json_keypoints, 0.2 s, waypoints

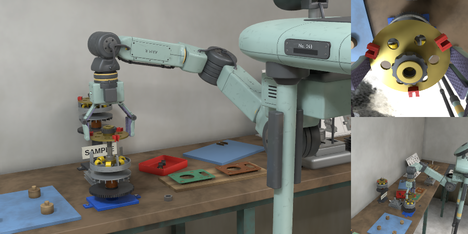R 579 334 992, 0 0 -100, -20 -98 0, 107. Base. Camera -822 1003 1377, 83 -52 -21, -54 -84 -3
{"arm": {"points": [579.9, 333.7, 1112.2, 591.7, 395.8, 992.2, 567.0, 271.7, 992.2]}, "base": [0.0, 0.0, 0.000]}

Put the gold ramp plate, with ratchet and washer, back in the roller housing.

{"arm": {"points": [579.3, 333.0, 1109.7, 590.6, 391.4, 989.9, 567.7, 275.6, 989.5]}, "base": [0.1, 0.0, 0.000]}
